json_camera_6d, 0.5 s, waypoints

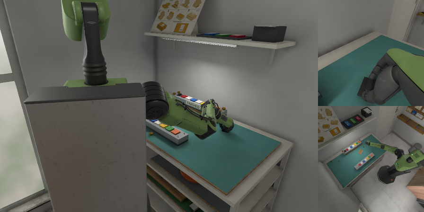R 422 141 1275, 20 65 74, 89 20 -42, 17, tips 15 25 125, 15 70 125, 6 44 69, -10 41 61. Base. Camera 1483, 1 -92 -40
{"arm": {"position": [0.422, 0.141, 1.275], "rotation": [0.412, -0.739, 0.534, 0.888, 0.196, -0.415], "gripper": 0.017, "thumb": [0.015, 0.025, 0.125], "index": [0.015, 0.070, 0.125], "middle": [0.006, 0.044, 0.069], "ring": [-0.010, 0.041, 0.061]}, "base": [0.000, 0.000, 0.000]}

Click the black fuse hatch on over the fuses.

{"arm": {"position": [0.411, 0.115, 1.268], "rotation": [0.387, -0.726, 0.569, 0.900, 0.164, -0.403], "gripper": 0.002, "thumb": [0.015, 0.035, 0.123], "index": [0.016, 0.061, 0.123], "middle": [0.006, 0.044, 0.065], "ring": [-0.010, 0.042, 0.057]}, "base": [0.000, 0.000, 0.000]}
